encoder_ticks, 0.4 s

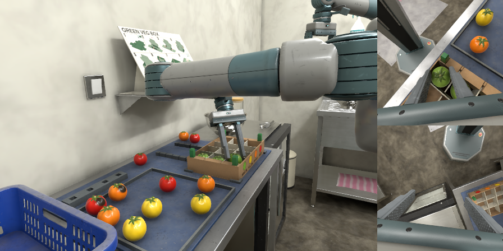R joints 124 49 -93 112 -61 102 -114, 491 -255 380, 0 0 -100, 0 100 0, 128. L joints 87 36 -98 104 -70 99 -126, 463 204 85, -50 13 -86, 25 97 0, 48. Torso joints 773. Base. Camera -190 709 405, 87 -43 -24, -45 -89 -5
3453,2605,991,3327,1355,3208,751,128,3040,2461,928,3229,1255,3177,611,48,773,0,0,2048

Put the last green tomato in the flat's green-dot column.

3453,2605,991,3327,1355,3208,751,128,3034,2463,926,3230,1245,3171,609,46,773,0,0,2048
